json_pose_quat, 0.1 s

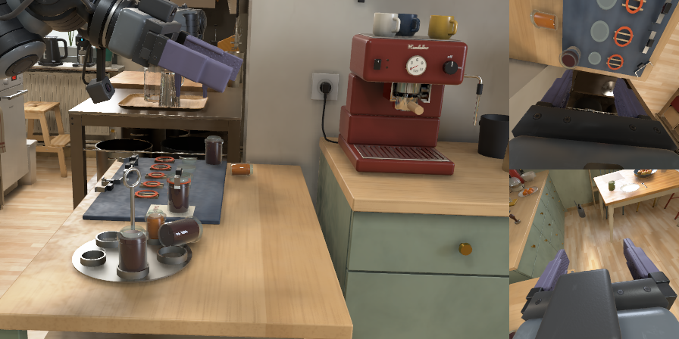R 526 -291 1226, 93 -9 -36, -10 -100 0, 94. L 393 766 1037, 0 0 -100, -100 -1 0, 69. Base. Camera 550 -958 1302, 2 96 -28, 100 -1 4
{"right": {"position": [0.526, -0.291, 1.226], "rotation": [0.029, 0.823, -0.039, 0.565], "gripper": 0.094}, "left": {"position": [0.393, 0.766, 1.037], "rotation": [0.002, 0.709, -0.705, 0.001], "gripper": 0.069}, "base": [0.000, 0.000, 0.000]}

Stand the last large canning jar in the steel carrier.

{"left": {"position": [0.388, 0.786, 1.036], "rotation": [0.002, 0.707, -0.708, 0.001]}}
